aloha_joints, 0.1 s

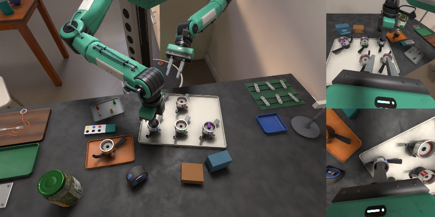R joints 55 62 -52 72 73 -90 -19, 615 -594 74, 1 0 -100, -38 92 0, 0. L joints 70 -13 -87 72 -137 34 30, 552 -400 150, 31 -81 -50, -93 -37 1, 34. Torso joints 583. Camera 902 -853 655, -41 46 -79, 74 67 0
[1.214, -0.235, -1.525, 1.255, -2.383, 0.598, 0.520, 0.31, 0.953, 1.090, -0.904, 1.253, 1.277, -1.573, -0.326, 0.00, 0.583]

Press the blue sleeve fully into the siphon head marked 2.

[1.214, -0.236, -1.525, 1.255, -2.383, 0.598, 0.520, 0.31, 0.948, 1.086, -0.905, 1.249, 1.275, -1.566, -0.327, 0.00, 0.583]
